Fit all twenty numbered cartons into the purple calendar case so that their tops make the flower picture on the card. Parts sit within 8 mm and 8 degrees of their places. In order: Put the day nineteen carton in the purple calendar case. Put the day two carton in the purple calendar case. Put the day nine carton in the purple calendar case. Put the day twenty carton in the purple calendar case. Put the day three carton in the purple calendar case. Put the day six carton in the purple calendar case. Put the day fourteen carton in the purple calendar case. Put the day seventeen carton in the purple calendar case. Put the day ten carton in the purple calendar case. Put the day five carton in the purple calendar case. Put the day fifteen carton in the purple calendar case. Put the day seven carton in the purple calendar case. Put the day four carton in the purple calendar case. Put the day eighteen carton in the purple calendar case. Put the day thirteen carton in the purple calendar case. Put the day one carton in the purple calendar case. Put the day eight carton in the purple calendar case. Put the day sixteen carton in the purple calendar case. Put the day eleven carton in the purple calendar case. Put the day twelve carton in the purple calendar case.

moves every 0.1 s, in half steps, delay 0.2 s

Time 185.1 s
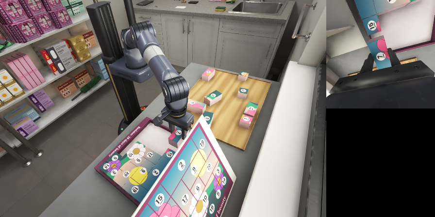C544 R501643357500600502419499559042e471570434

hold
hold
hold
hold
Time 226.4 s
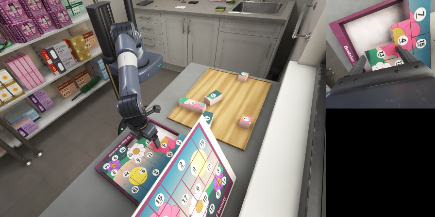C544 R469652359509599513580500441093e453566431

R557466514500518498500
R590474521503530496460
R611482525505540497460
R621490529505546495460
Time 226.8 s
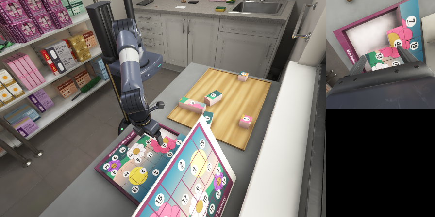C544 R481646362511599512572500431093e458562434

R619494526503548494465
R619494526503550494500
R623496527503554492500
R621498527504556490500
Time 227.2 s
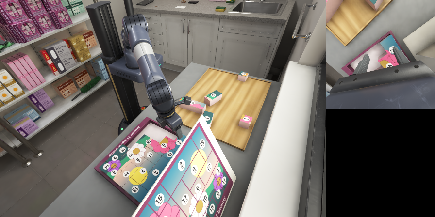C544 R504645366517598510547501412061e469561437

R617500526502554490500
R617500526499554492500
R617500526499554492500
R615500526499552492500
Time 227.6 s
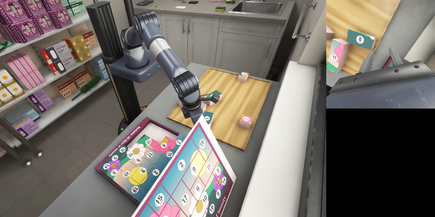C544 R531645371525597503508501400049e480561442

R617502526499550492500
R615504526497546493500
R611506525497544493500
R604506522497538493500
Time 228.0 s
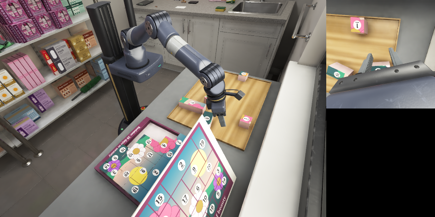C544 R560646377529595490466500406049e493567448

R582508518499528496500
R555508513498518498500
R527504507
hold
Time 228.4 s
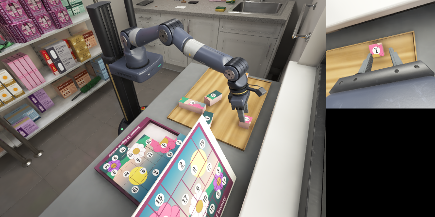C544 R578648381528594482446500416049e503579451

hold
hold
hold
hold
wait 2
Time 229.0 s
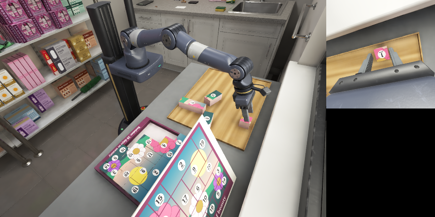C544 R579648381528594482445500416049e504580451

hold
R496498499
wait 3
R500508502
R500520502500502498500
R500528502
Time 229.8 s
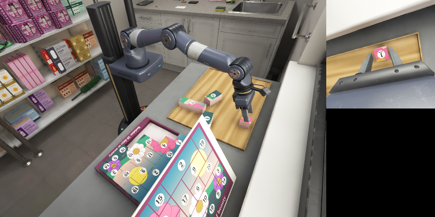C544 R579649381528594482445500416049e504580451

R498526502500500500500
R498516502
hold
hold
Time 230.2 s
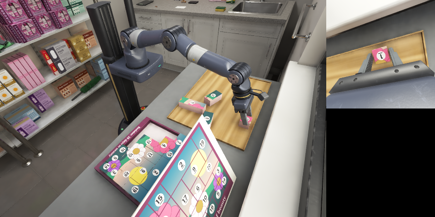C544 R579654381528594482445500417049e504582451

R498496502500500500486
hold
R498498500
hold
hold
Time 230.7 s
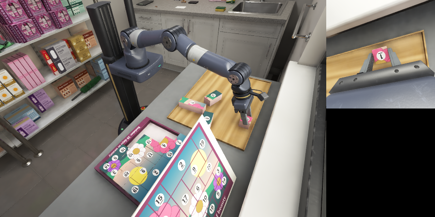C544 R579654381528594482445500417043e504583451

hold
R498476502500500500490
R498454502
R494436501
R484438499500504500500
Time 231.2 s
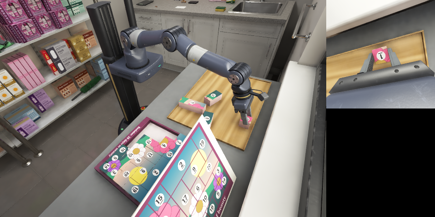C544 R579649381528594482445500417042e504580451

R455448492500514500500
R419468488500526500500
R391480486500544500500
R383488484500558500500
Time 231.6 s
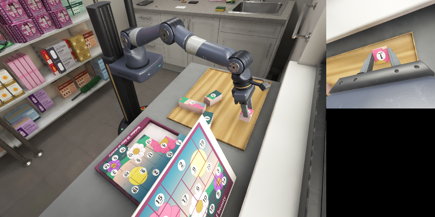C544 R572640380527594479439500421042e498565453

R389494485500566500500
R399496487502572502500
R411498487502572502500
R419498488500572502500
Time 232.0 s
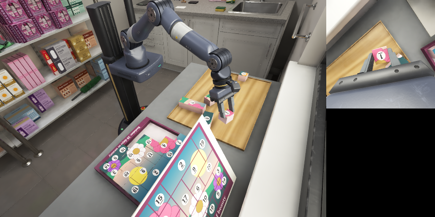C544 R548638376516594470411500455042e489550455

R425498489500572500500
R428498492500572500500
R430500492500574502500
R433498491500574502500
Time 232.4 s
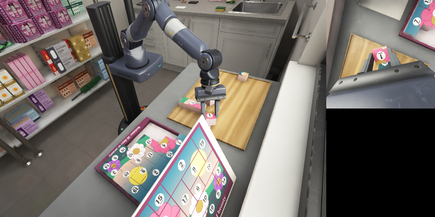C544 R531638374497594467400500508042e486548455

R439500492500570500500
R438500494500570500500
R438500494500572500500
R440500494500572500500
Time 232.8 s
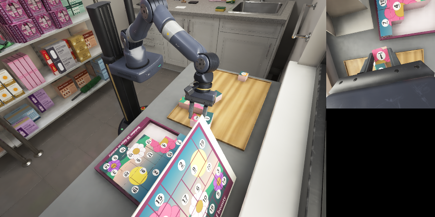C544 R515638372477594475423499564042e484551451

R440502494500574502500
R442500492500570502500
R441500492500570500500
R440502494500572500500
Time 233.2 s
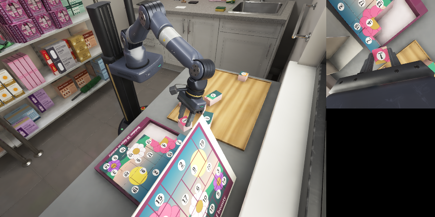C544 R504638370468594488461498592042e482557445

R438502494500574500500
R438504494500572500500
R434504493500570500500
R438506494500566500500
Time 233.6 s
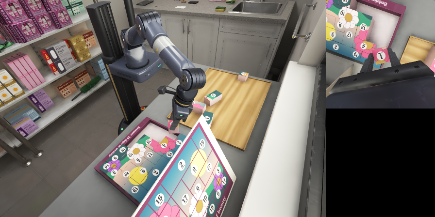C544 R492639369466594507515498599042e476564438

R450506496500552500500
R464506498500534502500
R480502499500518502500
hold
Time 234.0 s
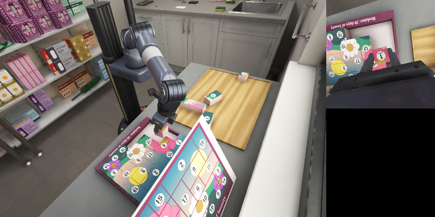C544 R479641367472594521557499582042e469570433

hold
hold
hold
hold
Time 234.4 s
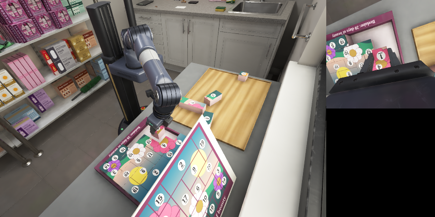C544 R478641367472593522560499580042e468571433

hold
hold
hold
R499498504
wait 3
R500506502498500498500
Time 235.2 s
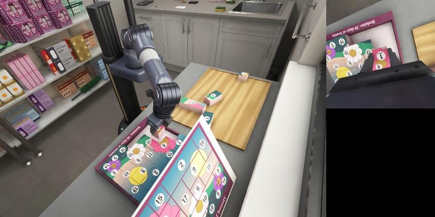C544 R478641367472593522560499580042e468570433

R500516500
R500520500
R500524500
R500526498
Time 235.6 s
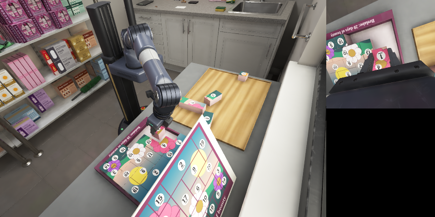C544 R478643367473594522560499580042e468571433

R499530496
R499526496
R500518498498498500500
R500508500
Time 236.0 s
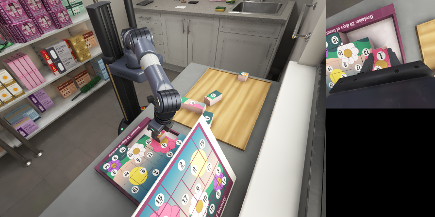C544 R478650366473594522560499580042e469575431

hold
hold
R500498502500500500510
R500498502500500500506
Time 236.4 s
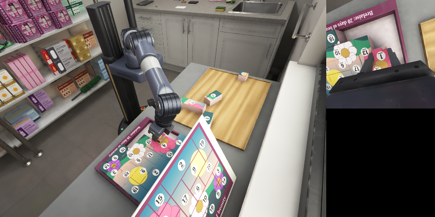C544 R479652365473594521559499581042e469575431

hold
hold
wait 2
R507482505
R521468510498498498500
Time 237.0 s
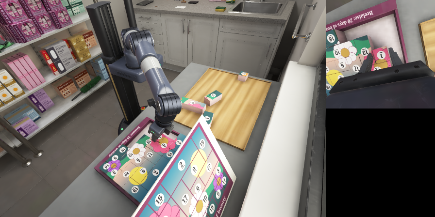C544 R479652365473594521559499581048e469576431

R553468523495494491500
R585478537492492486540
R606486544489488484540
R614492548489486482540
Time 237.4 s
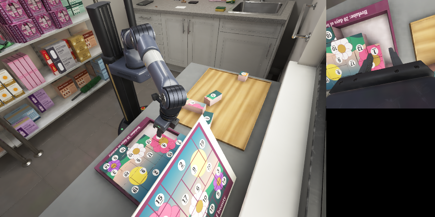C544 R493646371478596515555499584054e473567436

R616496548489486480536
R616502546487484480500
R614506546489484480500
R606508544493488481500
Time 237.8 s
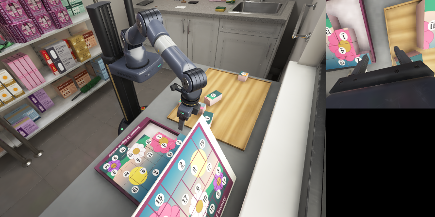C544 R518646381491599504544500590090e482558445

R583510534494492485500
R555512523495494491500
R524508512
R508500503
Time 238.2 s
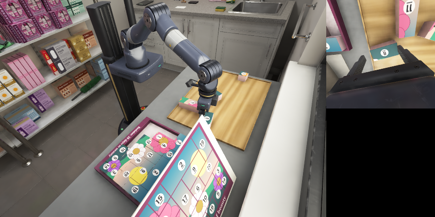C544 R535649387499600500539500592095e488557450

R500498500500500498500
hold
hold
hold
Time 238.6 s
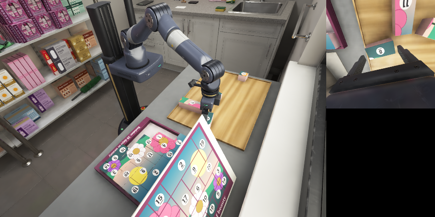C544 R535649387500600501539499592095e489557450

hold
R498508502
R496520501
R496526499
R498522500
R500512502
